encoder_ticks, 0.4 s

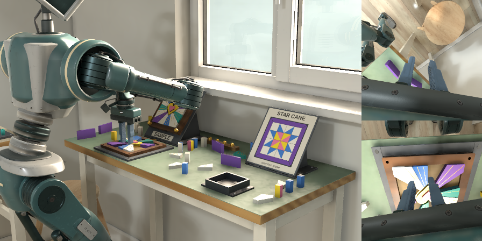R joints 71 20 -91 120 -110 92 89, 302 -18 47, 0 0 -100, -18 98 0, 26. L joints 88 99 -84 130 -87 92 -21, 290 398 155, 0 -1 -100, 80 60 -1, 28. Torso joints 353. Base. Camera -763 -1481 572, 65 72 -25, 74 -68 -2
2854,2277,1012,3409,801,3098,3059,26,3044,3170,1087,3526,1054,3094,1803,28,353,0,0,2048

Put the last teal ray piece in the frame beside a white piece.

2864,2433,1082,3407,843,3104,3159,32,3044,3170,1087,3526,1054,3094,1804,28,353,0,0,2048
